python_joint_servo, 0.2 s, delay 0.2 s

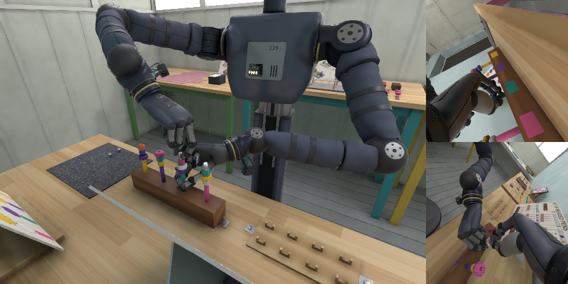R joints 109 38 -117 98 -46 45 124, 514 -79 150, 6 3 -100, -5 100 2, 1, tips 15 39 123, 23 49 124, 6 60 126, -10 43 56, -22 42 51. L joints 39 26 -75 111 -17 -36 -18, 524 -74 66, 96 -12 -25, 12 99 0, 0, tips 15 -39 124, 24 -54 125, 6 -48 125, -10 -43 56, -22 -42 51. Torso joints 710. Base. Camera 885 204 407, -79 -41 -46, -45 89 -3
right.servo_j([1.908, 0.670, -2.045, 1.702, -0.809, 0.780, 2.156])
right.gripper.move(0.001)
right.move_thumb(0.015, 0.039, 0.123)
right.move_index(0.023, 0.049, 0.124)
right.move_middle(0.006, 0.060, 0.126)
right.move_ring(-0.010, 0.043, 0.056)
right.move_little(-0.022, 0.042, 0.051)
left.servo_j([0.684, 0.450, -1.307, 1.945, -0.290, -0.634, -0.317])
left.gripper.move(0.000)
left.move_thumb(0.015, -0.039, 0.124)
left.move_index(0.024, -0.054, 0.125)
left.move_middle(0.006, -0.048, 0.125)
left.move_ring(-0.010, -0.043, 0.056)
left.move_little(-0.022, -0.042, 0.051)
torso.move(0.710)
base.move(0.000, 0.000, 0.000)

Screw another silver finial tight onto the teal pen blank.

right.servo_j([2.244, 0.556, -2.479, 1.937, -0.974, 0.247, 2.884])
right.gripper.move(0.000)
right.move_thumb(0.018, 0.048, 0.120)
right.move_index(0.023, 0.050, 0.123)
right.move_middle(0.005, 0.047, 0.120)
right.move_little(-0.021, 0.041, 0.051)
left.servo_j([0.676, 0.452, -1.314, 1.963, -0.295, -0.649, -0.322])
left.move_thumb(0.019, -0.071, 0.107)
left.move_index(0.017, -0.029, 0.112)
left.move_middle(0.005, -0.037, 0.117)
left.move_ring(-0.010, -0.044, 0.056)
left.move_little(-0.021, -0.041, 0.051)
